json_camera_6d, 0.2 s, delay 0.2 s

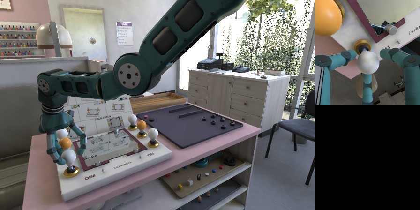R -292 164 584, 24 96 16, 81 -11 -57, 52, tips 0 -33 152, 31 18 152, -30 17 152. Base. Camera 427, -2 -95 -30
{"arm": {"position": [-0.292, 0.164, 0.584], "rotation": [0.529, -0.272, 0.804, 0.813, -0.108, -0.572], "gripper": 0.052, "thumb": [0.000, -0.033, 0.152], "index": [0.031, 0.018, 0.152], "middle": [-0.030, 0.017, 0.152]}, "base": [0.000, 0.000, 0.000]}

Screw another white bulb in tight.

{"arm": {"position": [-0.292, 0.165, 0.584], "rotation": [0.537, -0.271, 0.799, 0.809, -0.105, -0.579], "gripper": 0.038, "thumb": [0.000, -0.025, 0.152], "index": [0.025, 0.015, 0.152], "middle": [-0.023, 0.014, 0.152]}, "base": [0.000, 0.000, 0.000]}
